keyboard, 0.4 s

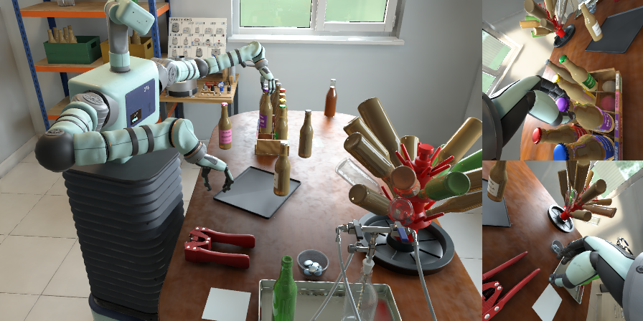R -69 621 951, 0 100 -1, 100 0 2, 30, tips 12 18 104, 20 61 105, 5 61 106. L 123 652 1834, -1 100 0, -68 0 73, 21, tips 12 -22 105, 20 -55 105, 6 -56 105. Base. Camera 899, 0 49 87, 100 0 0

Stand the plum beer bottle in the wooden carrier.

L> f8 x15
